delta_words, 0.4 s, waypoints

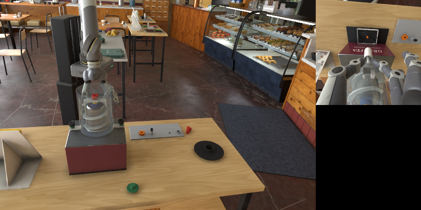R -276 540 1030, 7 98 -17, 98 -3 20, 18, tips 0 -21 176, 30 100 173, 0 20 178, -30 101 174. Base. Camera 787, 3 47 88, 100 -6 0

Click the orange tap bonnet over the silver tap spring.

R open 6t500497500i500518489m500502500r500521486 B500500500
